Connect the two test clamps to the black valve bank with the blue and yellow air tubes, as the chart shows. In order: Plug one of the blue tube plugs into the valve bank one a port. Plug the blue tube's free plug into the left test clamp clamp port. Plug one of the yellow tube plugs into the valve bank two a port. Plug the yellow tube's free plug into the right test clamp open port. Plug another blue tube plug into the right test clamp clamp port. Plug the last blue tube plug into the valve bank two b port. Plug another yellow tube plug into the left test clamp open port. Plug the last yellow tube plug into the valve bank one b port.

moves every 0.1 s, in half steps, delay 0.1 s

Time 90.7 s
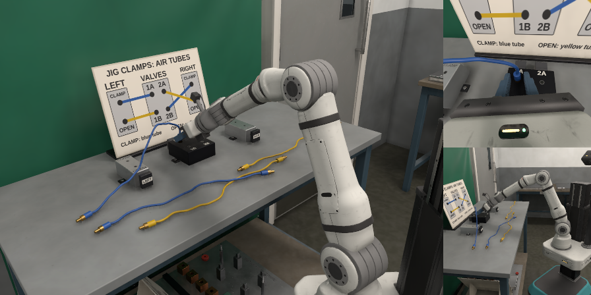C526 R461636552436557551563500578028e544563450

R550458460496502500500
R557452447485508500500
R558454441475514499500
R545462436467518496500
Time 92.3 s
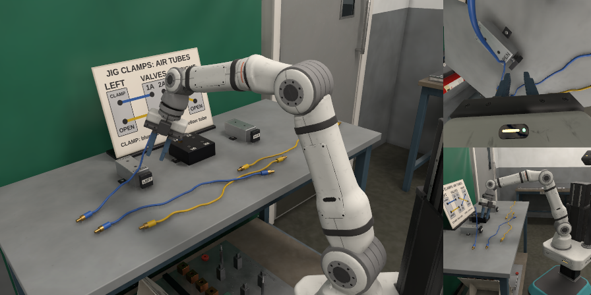C526 R445628497461591489592538487028e537562442

R419510423438534495500
R417508422438536495500
R415510421439534497500
R412514423442532499500
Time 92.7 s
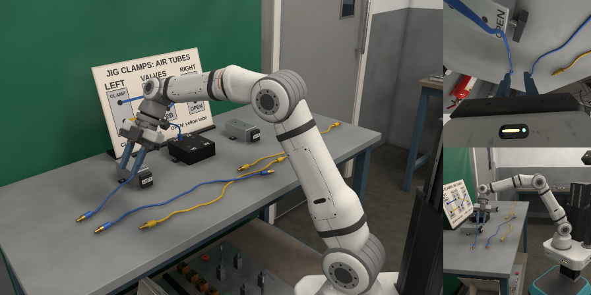C526 R429630481458582461585520450028e526568447

R423526433458524498500
R440542446475514499500
R463544468488508502500
R484536487
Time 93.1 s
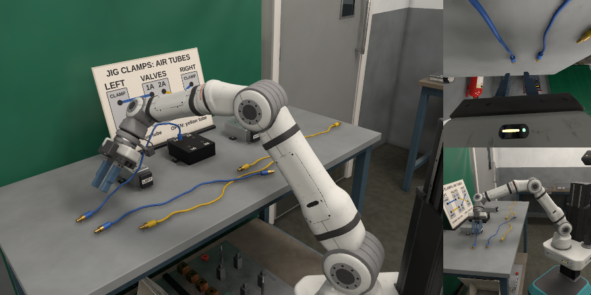C526 R413635467451568446575500433028e517573448

R498520499
hold
hold
hold
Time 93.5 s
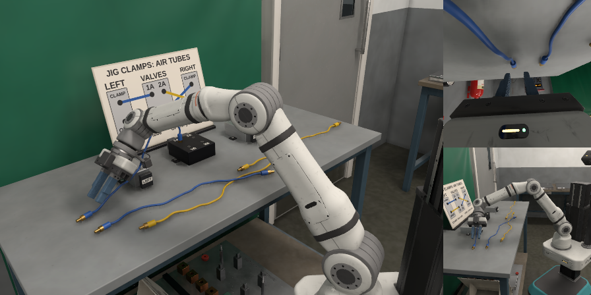C526 R411640466450567445573500432028e515575449

hold
R491504494
R481512488
R471530482
R468544479
